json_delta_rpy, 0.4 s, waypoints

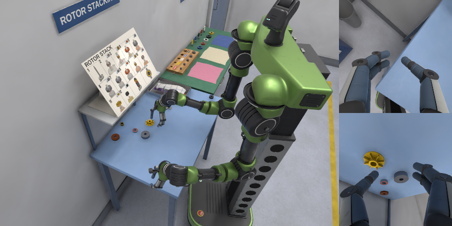R 521 -190 69, 23 25 -94, -70 71 2, 75, tips 0 -46 145, 12 46 146, -12 45 146. L 464 262 107, 47 0 -88, 23 -97 12, 24, tips 0 21 146, 12 -20 147, -12 -20 146. Base. Camera 351 830 1153, 6 -71 -70, -99 -10 2

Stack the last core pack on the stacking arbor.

{"right": {"position": {"x": 59.1, "y": 80.4, "z": -21.6}, "rotation": {"roll": 0.2, "pitch": -0.1, "yaw": 5.5}, "grip": 0.60, "thumb": {"thumb_x": 0.0, "thumb_y": -0.3, "thumb_z": 0.0}, "index": {"index_x": 0.0, "index_y": -0.2, "index_z": 0.0}, "middle": {"middle_x": 0.0, "middle_y": -0.3, "middle_z": 0.0}}, "left": {"position": {"x": 0.0, "y": 0.0, "z": 0.1}, "thumb": {"thumb_x": 0.0, "thumb_y": -0.4, "thumb_z": 0.0}, "index": {"index_x": 0.0, "index_y": -0.1, "index_z": -0.1}, "middle": {"middle_x": 0.0, "middle_y": 0.5, "middle_z": -0.1}}, "base": {"forward": 0.1, "left": 0.1, "turn_left": 0.0}}
